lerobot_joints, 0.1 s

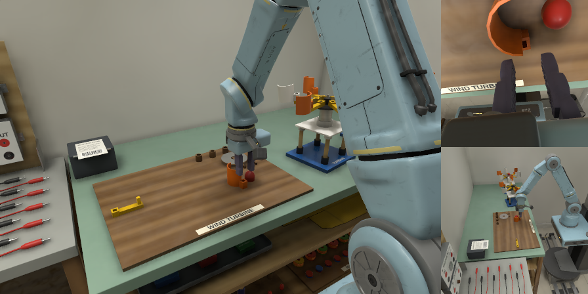R joints 13 27 8 120 -17 38 -15, 488 -47 67, 1 0 -100, 9 -100 0, 26. Torso joints 505. Base. Camera -38 291 417, 80 -43 -42, -48 -87 -3
{"j1.pos": 12.7, "j2.pos": 27.4, "j3.pos": 8.2, "j4.pos": 119.8, "j5.pos": -16.6, "j6.pos": 37.9, "j7.pos": -14.6, "grip.pos": 36, "t1.pos": 504.8, "forward.pos": 0.0, "left.pos": 0.0, "turn_left.pos": 0.0}

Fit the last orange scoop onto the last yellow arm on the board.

{"j1.pos": 12.2, "j2.pos": 30.0, "j3.pos": 7.3, "j4.pos": 120.5, "j5.pos": -16.4, "j6.pos": 33.8, "j7.pos": -12.9, "grip.pos": 36, "t1.pos": 504.8, "forward.pos": 0.0, "left.pos": 0.1, "turn_left.pos": 0.0}
